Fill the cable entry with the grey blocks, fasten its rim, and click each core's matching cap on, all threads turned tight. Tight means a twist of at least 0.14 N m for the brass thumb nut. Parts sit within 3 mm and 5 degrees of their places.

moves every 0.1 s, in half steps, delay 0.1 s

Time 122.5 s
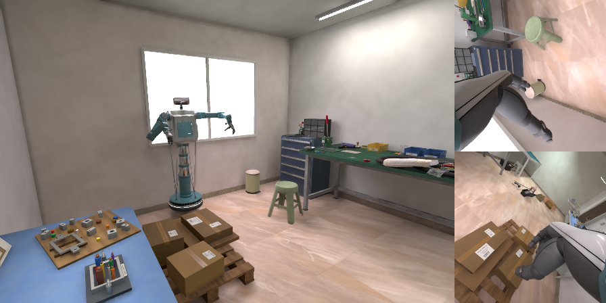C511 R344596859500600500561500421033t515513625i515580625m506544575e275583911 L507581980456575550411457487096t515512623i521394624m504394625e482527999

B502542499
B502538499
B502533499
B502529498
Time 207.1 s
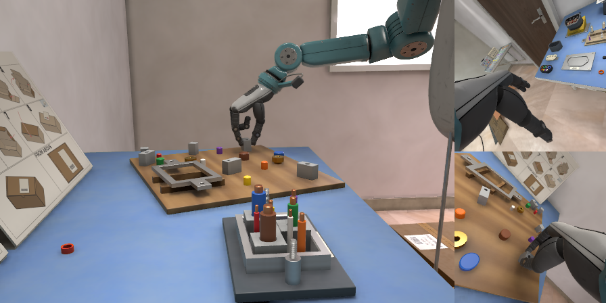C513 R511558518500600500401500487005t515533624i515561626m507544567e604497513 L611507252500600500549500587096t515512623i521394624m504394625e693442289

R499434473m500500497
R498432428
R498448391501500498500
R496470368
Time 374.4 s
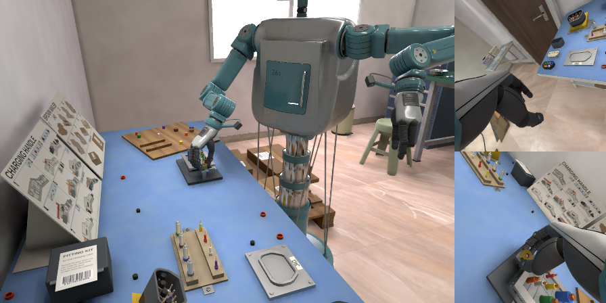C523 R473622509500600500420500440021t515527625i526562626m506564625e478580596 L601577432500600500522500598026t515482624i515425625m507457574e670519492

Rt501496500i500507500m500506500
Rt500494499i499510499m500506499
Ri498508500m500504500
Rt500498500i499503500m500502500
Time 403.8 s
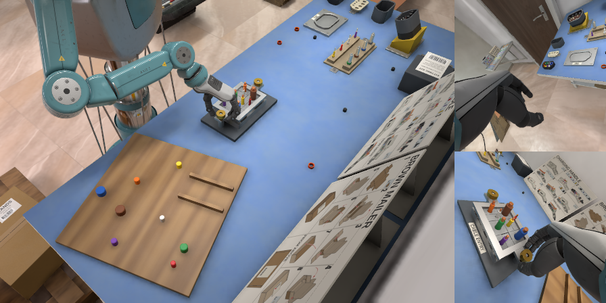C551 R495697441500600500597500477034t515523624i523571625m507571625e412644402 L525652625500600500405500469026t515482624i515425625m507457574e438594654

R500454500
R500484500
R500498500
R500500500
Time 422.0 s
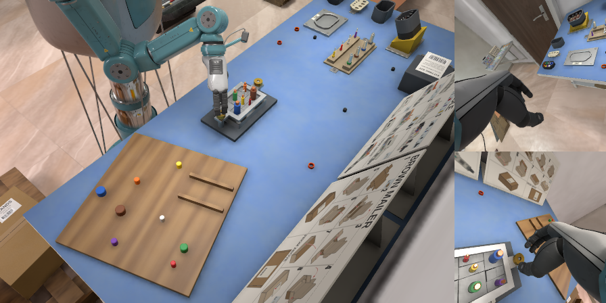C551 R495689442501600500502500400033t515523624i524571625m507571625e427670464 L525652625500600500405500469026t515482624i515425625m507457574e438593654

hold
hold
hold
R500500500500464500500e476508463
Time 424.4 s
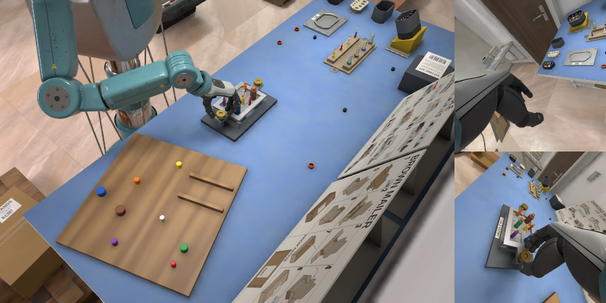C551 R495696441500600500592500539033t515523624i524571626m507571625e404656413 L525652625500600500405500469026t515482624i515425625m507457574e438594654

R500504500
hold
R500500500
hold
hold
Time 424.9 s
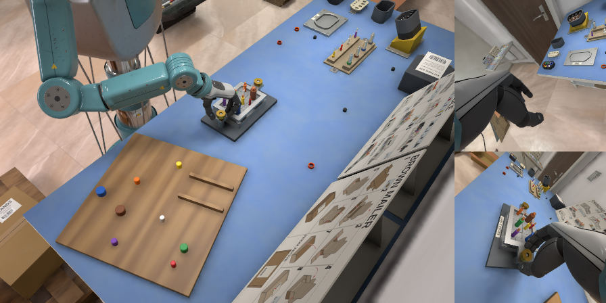C551 R495697441500600500592500539033t515523624i524571626m507571625e404656414 L525652625500600500405500469026t515482624i515425625m507457574e438594654

hold
Rt500504501i500493500m499495501
R502500502t500510501i500487500m499490501
Rt500511500m500488500
Rt500503499m500494499
Rt501509497i499494498m500496498
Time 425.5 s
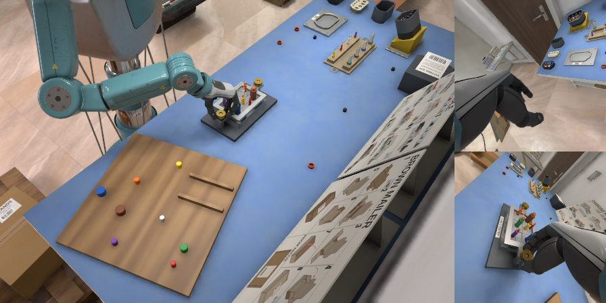C551 R495697441500600500592500539020t515527625i525562626m506563626e405656414 L525652625500600500405500469026t515482624i515425625m507457574e438593654

Rt503524492i497487495m499490495
Rt505537484i496482492m499485492
R500498500t506542480i496479491m499482491
hold
hold
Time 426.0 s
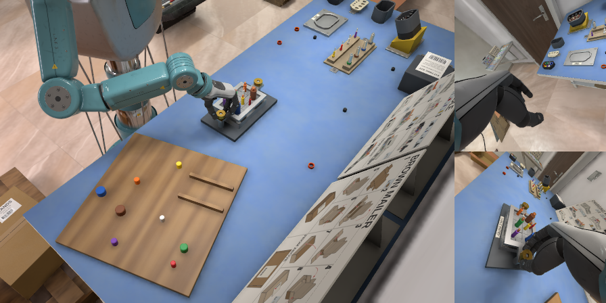C551 R495697441500600500592500539017t514529624i525560626m507561625e405656414 L525652625500600500405500469026t515482624i515425625m507457574e438594654

Rt507539481
Rt506537483i494481492m498484492
R500498502500504500500t506533486i494483493m498486493
R500498502500526500500t506532488i495484494m498487494
R500498500500548498500t506528490i497485494m499489495
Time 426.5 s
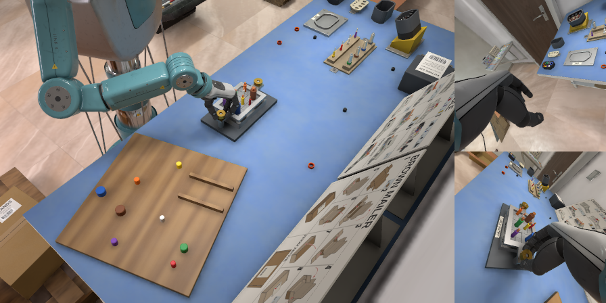C551 R495697441500600500593500536017t513529624i524561626m506561625e404657414 L525652625500600500405500469026t515482624i515425625m507457574e438594654

R502498500500538498500t508530489i497484494m499487494
R502498498t508529489i497486495
hold
Rt509530489
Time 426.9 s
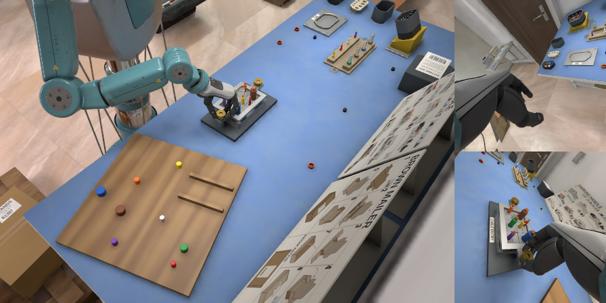C551 R495697442501600500599499516017t512529624i524559626m505562625e402660419 L525652625500600500405500469026t515482624i515425625m507457574e438594654

Rt509531488i497485494m500485493
hold
R502498498498504500500
R502498498500522500500
R502498498500538500500
R502498498500530500500t510530488
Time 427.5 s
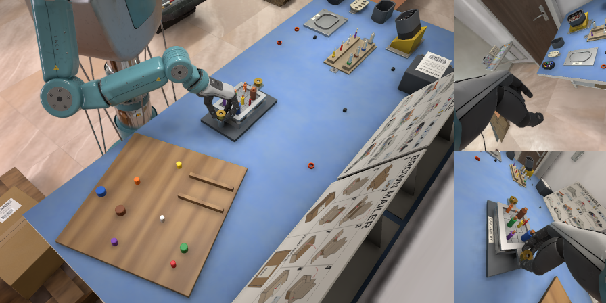C551 R495697441500600500600500510017t512529624i526559625m506562625e402662421 L525652625500600500405500469026t515482624i515425625m507457574e438593654

hold
Rt513529489
hold
hold
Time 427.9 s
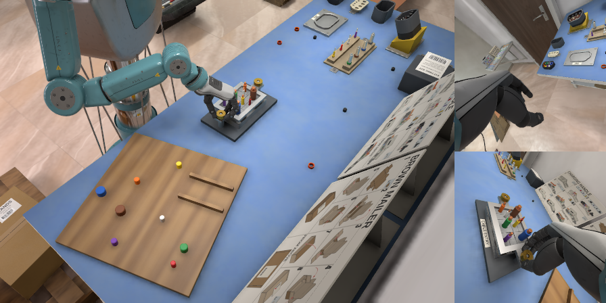C551 R495697441500600500600500497016t510530624i526558625m506562625e402664425 L525652625500600500405500469026t515482624i515425625m507457574e438594654

R502498498498522500500t514529489m499486494
R500498498498540500500
R500498498500532500500
Rt515529489i495486494
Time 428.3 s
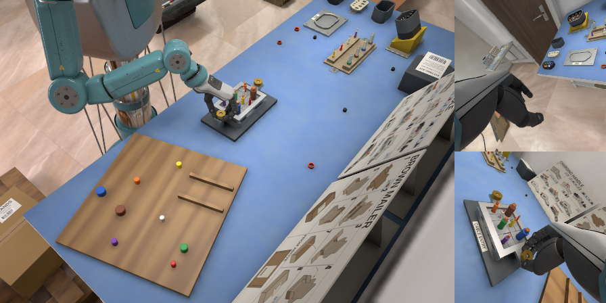C551 R495697442500600500598500480015t511530624i526558625m505562625e402666429 L525652625500600500405500469026t515482624i515425625m507457574e438594654

hold
hold
hold
R502498498500522500500
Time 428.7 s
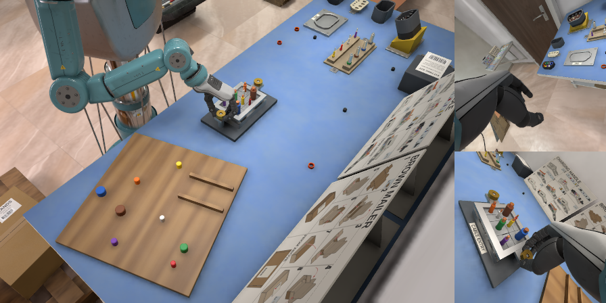C551 R495697441500600500598500478016t513530624i525559625m505561625e402667431 L525652625500600500405500469026t515482624i515425625m507457574e438594654

R502498498500540500500
R500498500498532500500t512530488i496484493
hold
hold
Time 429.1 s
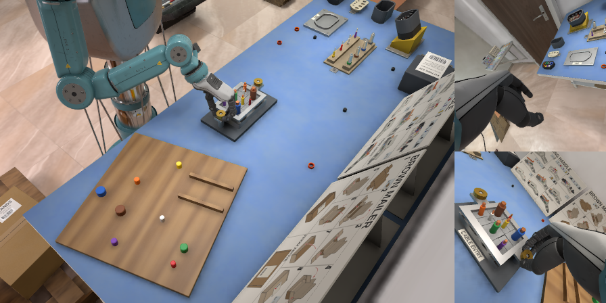C551 R495697441500600500592500460016t514530624i525559625m505561625e404669437 L525652625500600500405500469026t515482624i515425625m507457574e438594654

R500498498
hold
hold
R500498498500522500500
R500498498500540500500
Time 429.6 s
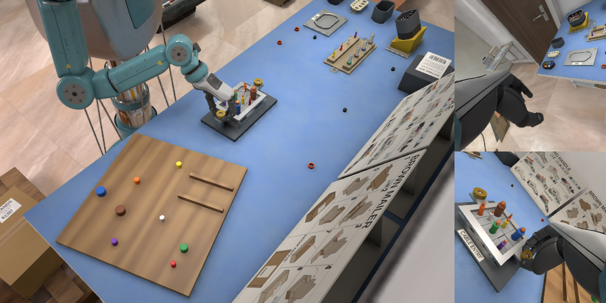C551 R495697441500600500591500458016t514530624i525559625m505561625e404669437 L525652625500600500405500469026t515482624i515425625m507457574e438594654

R500498500500532500500
hold
R500498498
hold
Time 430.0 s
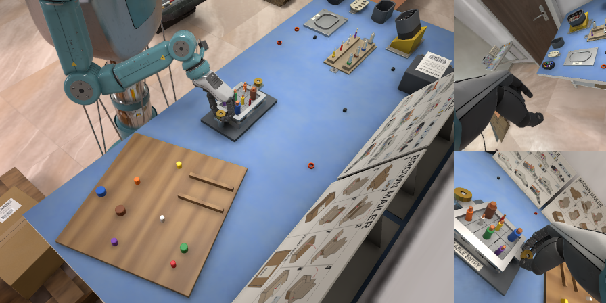C551 R495697441500600500582500443016t514530624i525559625m505561625e406671443 L525652625500600500405500469026t515482624i515425625m507457574e438594654

hold
R500498498500522500500
R500498498500540500500e523504519
R500498500500532500500
R500498498500514500500
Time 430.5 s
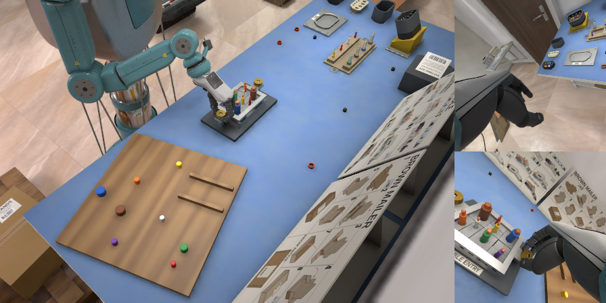C551 R495697441500600500574500433016t515530624i525559625m505561625e408672446 L525652625500600500405500469026t515482624i515425625m507457574e438594654

hold
hold
R500498500500522500500e516496495
R500498500500540500500i495483493e530496494
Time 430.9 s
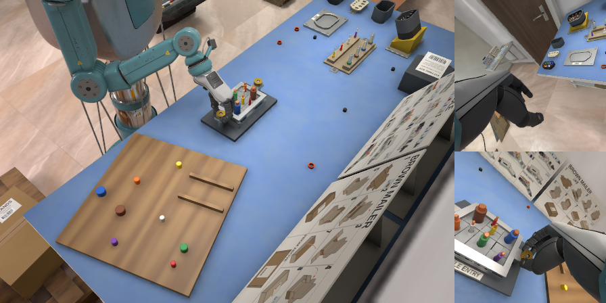C551 R495697441500600500570500429016t515530624i525559625m505561625e409672446 L525652625500600500405500469026t515482624i515425625m507457574e438594654

R500498498500532500500
hold
hold
hold
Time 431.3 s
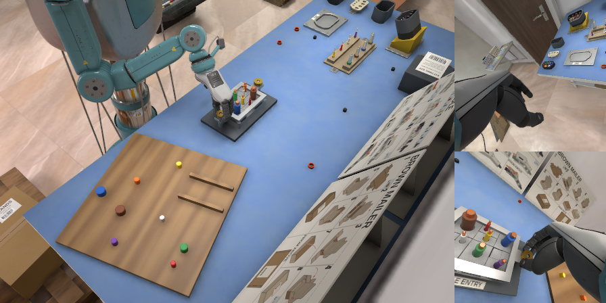C551 R495697441500600500555500417016t514530624i524560625m505562625e413671446 L525652625500600500405500469026t515482624i515425625m507457574e438594654

R498498498500524500500t511531487m501486493
R498498498500542500500e528502530
R498498500498532500500
hold
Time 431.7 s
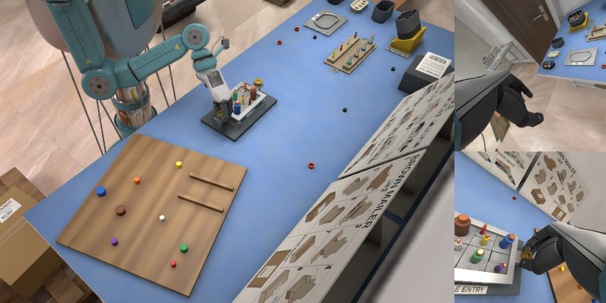C551 R495697441501600500542500409016t514529624i524560625m506562625e416672449 L525652625500600500405500469026t515482624i515425625m507457574e438594654

hold
hold
hold
R498498498502522500500
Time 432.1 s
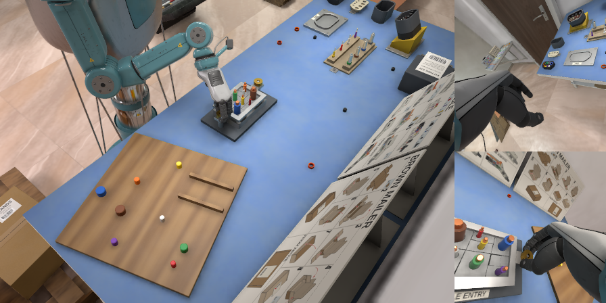C551 R495697441501600499538499408017t514530624i524560625m507562625e417672450 L525652625500600500405500469026t515482624i515425625m507457574e438594654

R498498498502540500500
R498498500500532500500
hold
hold
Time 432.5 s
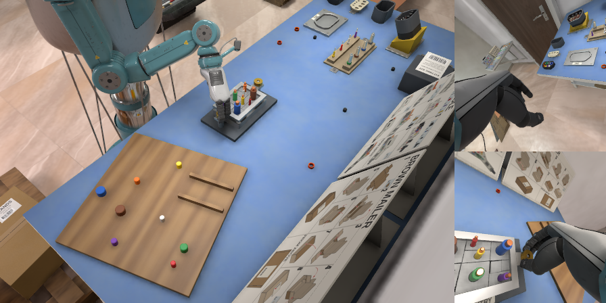C551 R495697441501600500520500402017t513530624i524560625m507563625e420671455 L525652625500600500405500469026t515482624i515425625m507457574e438594654

R498498500500518500500
R498498500500530502500
R498498500500524502500
Rt514531487m499484492
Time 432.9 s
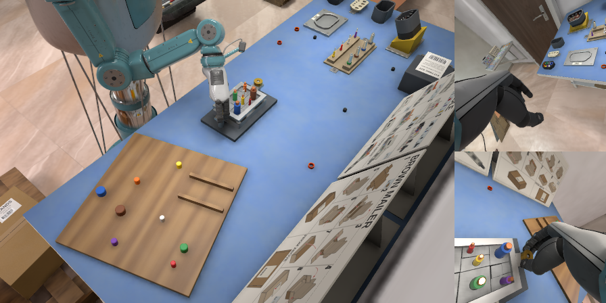C551 R496697441500600500508500400016t513530624i524560625m507563625e423671457 L525652625500600500405500469026t515482624i515425625m507457574e438594654

hold
hold
hold
R496498500500524500500
R496498500500542500500
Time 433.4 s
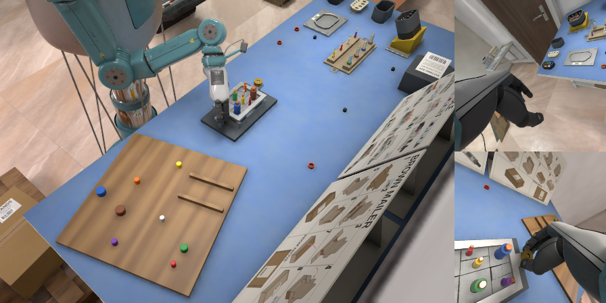C551 R495697441500600500506500400016t513530624i524560625m507563625e424671458 L525652625500600500405500469026t515482624i515425625m507457574e438594654

R496498500500532500500
Rt517532487m498482492e509496516
hold
hold
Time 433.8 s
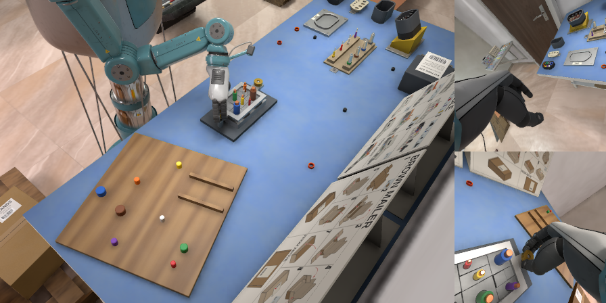C551 R495697441501600500488500401016t511530624i524558625m507564625e428670463 L525652625500600500405500469026t515482624i515425625m507457574e438594654

Rt519531487i497485494m499483492
hold
Rt514524492i498489496m500487495
R500498498t505508499i499496499m501496499
Rt499500500i499501500m501501500
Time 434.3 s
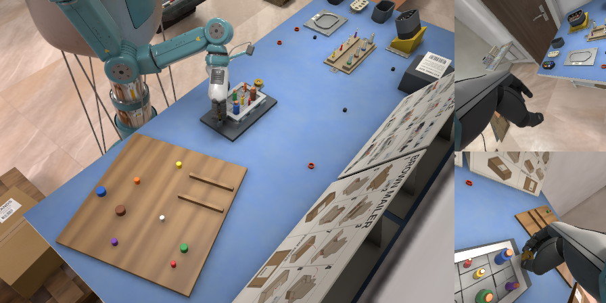C551 R495697442500600500488500401016t511530624i524558625m505563625e428670463 L525652625500600500405500469026t515482624i515425625m507457574e438593654

Rt500499500i499502500m500501500
Rt501499500i499503500m500502500
Rt502498500i500503500m500502500
Rt503496500i500508500m500506500
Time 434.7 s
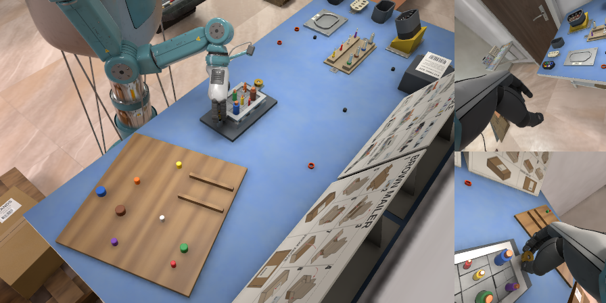C551 R495697441501600499487500401021t509527624i524560625m506565626e428669463 L525652625500600500405500469026t515482624i515425625m507457574e438593654

Rt505494499i500512499m500508499
Rt504496500i500509500m500504500
Rt503498500
Rt501501500i500500501
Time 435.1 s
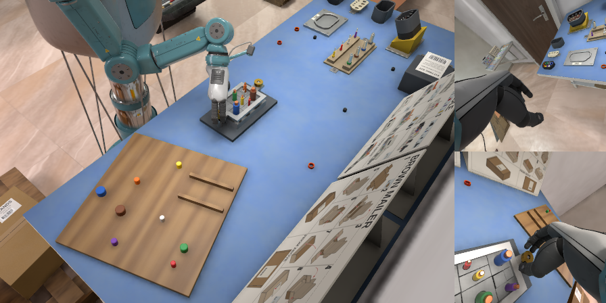C551 R495697441501600500486500401035t514522624i524571625m506572625e428669463 L525652625500600500405500469026t515482624i515425625m507457574e438593654

Ri500499500
hold
Rm501500499
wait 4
R496500500
R492500500500496500500
